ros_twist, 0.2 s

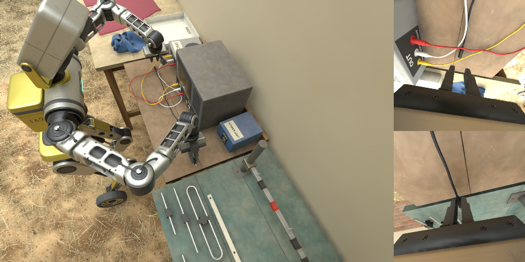R 478 -334 854, 3 -42 -91, 100 6 1, 10. L 439 287 890, -3 41 -91, -100 -7 0, 22. Base. Camera 315 -667 1732, 22 46 -86, 95 -31 7

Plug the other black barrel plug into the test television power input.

right_twist: {linear: {x: 0.008, y: -0.136, z: 0.119}, angular: {x: 0.00, y: 0.00, z: 0.00}}
right_gripper: {position: 0.000}
left_twist: {linear: {x: 0.008, y: -0.169, z: 0.017}, angular: {x: -0.02, y: 0.01, z: 0.00}}
left_gripper: {position: 0.022}
cmd_vel: {linear: {x: 0.000, y: 0.000}, angular: {z: 0.00}}
